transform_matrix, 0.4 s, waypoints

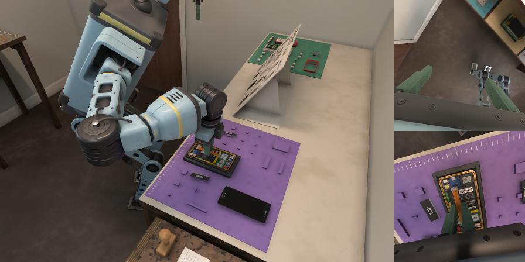R 374 -424 53, 0 -1 -100, 47 88 -1, 10. L 346 429 208, 0 0 -100, 0 -100 0, 110. Base. Camera 332 -1022 689, 0 74 -68, 100 0 0
right matrix: -0.885 0.466 0.002 0.374 0.466 0.885 -0.010 -0.424 -0.006 -0.008 -1.000 0.053; gripper: 0.010
left matrix: 1.000 0.001 0.000 0.346 0.001 -1.000 0.001 0.429 0.000 -0.001 -1.000 0.208; gripper: 0.110
base: 0.000 0.000 0.000

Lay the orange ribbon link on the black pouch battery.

right matrix: -0.889 0.458 0.003 0.374 0.458 0.889 -0.001 -0.422 -0.003 0.001 -1.000 0.032; gripper: 0.009
left matrix: 1.000 0.001 0.000 0.345 0.001 -1.000 0.000 0.429 0.000 0.000 -1.000 0.208
